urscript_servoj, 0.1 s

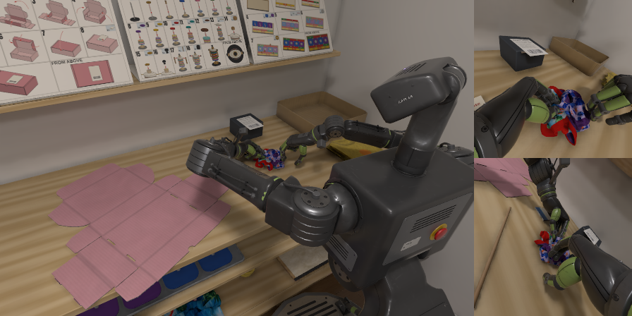R joints 63 40 -66 111 54 -59 26, 504 -56 791, 12 11 -99, 73 66 16, 36, tips 15 21 124, 24 72 125, 7 71 125, -10 41 66, -22 39 60. L joints 90 27 -123 66 11 31 144, 589 22 775, -31 -76 -57, -93 38 0, 0, tips 16 -42 123, 24 -52 126, 6 -49 123, -9 -38 58, -20 -38 55. Torso joints 265. Base. Camera -291 546 1466, 75 -34 -57, -40 -91 2
servoj([1.0959, 0.6952, -1.1554, 1.9288, 0.9341, -1.0380, 0.4497]) # right
rq_move(160) # right
set_thumb([0.015, 0.021, 0.124]) # right
set_index([0.024, 0.072, 0.125]) # right
set_middle([0.007, 0.071, 0.125]) # right
set_ring([-0.010, 0.041, 0.066]) # right
set_little([-0.022, 0.039, 0.060]) # right
servoj([1.5778, 0.4706, -2.1446, 1.1448, 0.1919, 0.5395, 2.5177]) # left
rq_move(255) # left
set_thumb([0.016, -0.042, 0.123]) # left
set_index([0.024, -0.052, 0.126]) # left
set_middle([0.006, -0.049, 0.123]) # left
set_ring([-0.009, -0.038, 0.058]) # left
set_little([-0.020, -0.038, 0.055]) # left
set_torso([0.265])
set_base([0.000, 0.000, 0.0000])

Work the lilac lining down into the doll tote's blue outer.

servoj([1.0918, 0.7308, -1.1367, 1.9565, 0.9523, -1.0157, 0.4348]) # right
rq_move(164) # right
set_thumb([0.015, 0.022, 0.124]) # right
set_index([0.024, 0.071, 0.125]) # right
set_little([-0.021, 0.039, 0.060]) # right
rq_move(254) # left
set_thumb([0.021, -0.081, 0.099]) # left
set_index([0.017, -0.029, 0.114]) # left
set_middle([0.004, -0.032, 0.113]) # left
set_ring([-0.009, -0.038, 0.059]) # left
set_little([-0.019, -0.037, 0.055]) # left
set_base([0.000, 0.000, -0.0001])
